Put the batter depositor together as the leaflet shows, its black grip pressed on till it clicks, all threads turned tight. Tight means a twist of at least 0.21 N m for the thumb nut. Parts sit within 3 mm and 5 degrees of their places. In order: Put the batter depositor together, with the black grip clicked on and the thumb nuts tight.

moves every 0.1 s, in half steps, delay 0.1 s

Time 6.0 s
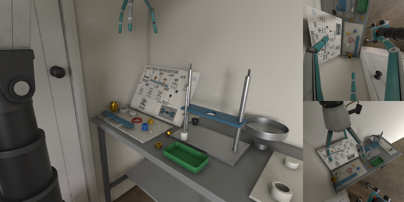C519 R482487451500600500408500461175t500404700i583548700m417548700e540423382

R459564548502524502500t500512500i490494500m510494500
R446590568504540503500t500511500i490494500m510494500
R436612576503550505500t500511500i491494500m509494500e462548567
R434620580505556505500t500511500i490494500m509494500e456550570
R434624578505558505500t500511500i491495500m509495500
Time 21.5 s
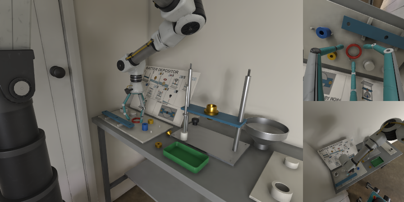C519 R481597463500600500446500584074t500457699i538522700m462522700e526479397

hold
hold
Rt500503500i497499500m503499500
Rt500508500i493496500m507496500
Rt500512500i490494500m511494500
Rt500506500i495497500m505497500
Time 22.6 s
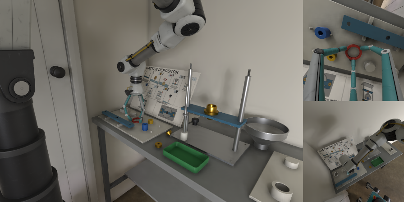C519 R481598463500600500446500584051t500468699i528516699m472516699e526479397

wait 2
R498494500
R498490500
R498474498
R501456494
R509434483500498498500
R520414467
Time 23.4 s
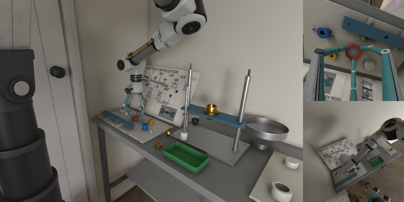C519 R481593462500600500446500584051t500468699i528516699m472516699e528476395

R538394446500496500500e566432448
R549380429498494500500
R559374417498494500500
R562374411498494500500
R566374410498494500500
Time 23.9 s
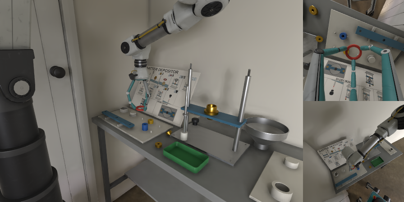C519 R490572451500600501443500582051t500468699i528516699m472516699e543462381

R568376408498494500500e565430381
R573380407498492500500e555430378
R579386406
R585392407498494500500
R593398408498494500500
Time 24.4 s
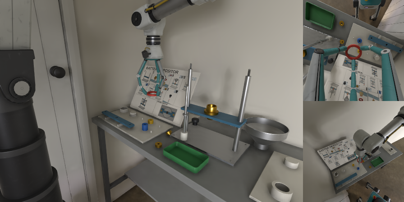C519 R506548432500600501440499580051t500468699i528516699m472516699e555449355

R601406410498492500500
R610416411
R622434417498494500500
R634456429498494500500
R638496451498494500500
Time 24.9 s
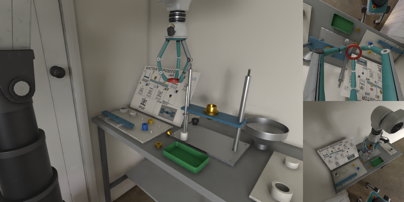C519 R528531415500600501436499577051t500468699i528516699m472516699e558446326

R640534477498494498500
R629574504498494498500e501510496
R614598521498494498500e505510529
R593600528
R569592524500496498500
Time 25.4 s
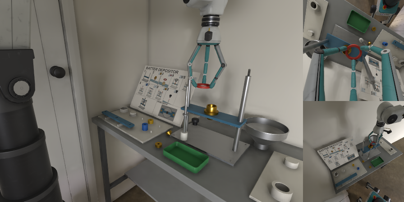C519 R555542413499600500433500574051t500468699i528516699m472516699e557448324

R544574516
R523556508
R508534503
hold
R498504500
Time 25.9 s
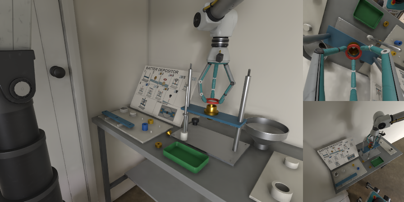C519 R563555416500600500432500573051t500468699i528516699m472516699e558451329

R498498500500500498500
hold
hold
R496500499
R496504499
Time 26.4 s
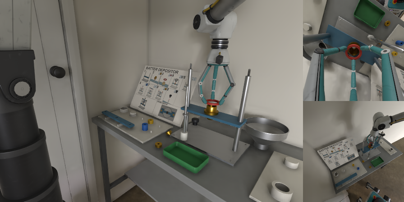C519 R563555416500600500432501573051t500468699i528516699m472516699e558451329

R496508499
R498510500
R498512500
R498512500
R498512500
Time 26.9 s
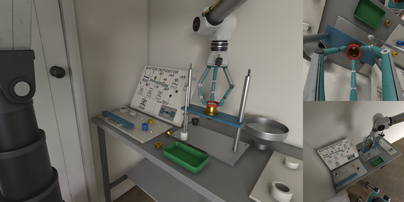C519 R563558416501600500432501573051t500468699i528516699m472516699e558451330

R498512498
R496512497
R496512497
R496512499
R498510500i486493497
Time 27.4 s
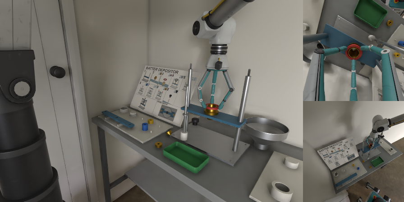C519 R563561416501600500432501573051t500469699i528516699m472516699e558452331

R498510500
R498512498
R496510497
hold
hold
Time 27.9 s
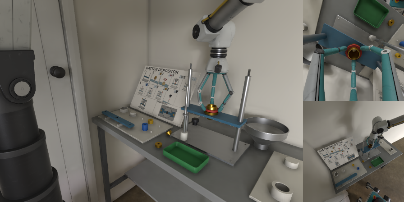C519 R563563416500600500432501573051t500469699i528517699m472516699e558453332

hold
Rt500507499i490494498m511494498
Rt500502499i497498499m504498499
Rt500499500i501500500m499500500
Rt500499500i501501500m499501500
Rt500498500i501501500m498501500
Rt500498500i502501500m498501500
Rt500494500i505503500m495503500
Rt500489500i510505500m491505500
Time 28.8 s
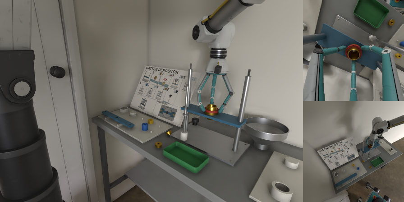C519 R563564416501600500432501573060t500464699i531519699m469518699e558453332

Rt500484500i513507500m487507500
Rt500483500i515508500m485509500
Rt500483500i516509500m484509500
Rt500483500i516509500m485509500
Rt500483500i516509500m485509500
